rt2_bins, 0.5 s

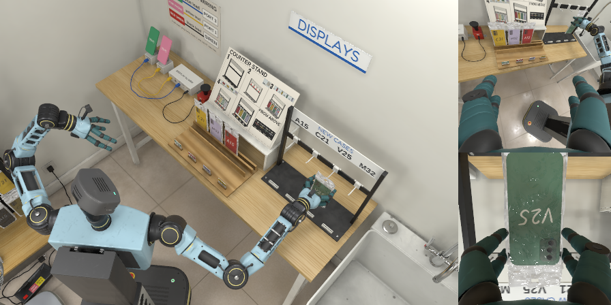R 352 -802 214, 74 -61 -26, 63 77 -1, 80, tips 19 -48 131, 19 49 131, -19 48 131, -19 -48 131. L 383 53 426, 22 -71 -67, -85 -48 23, 112, tips 19 66 131, 19 -66 131, -19 -66 131, -19 66 131. Base. Camera -443 -476 1587, 56 4 -83, 9 -100 1

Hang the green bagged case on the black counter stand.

0 145 114 123 128 128 128 105 128 128 128 128 128 128 128 128 128 128 128 128 128 128 128 128 128 128 0 128 128 128 128 128 128 128 128 128 128 128 128 128 128 128
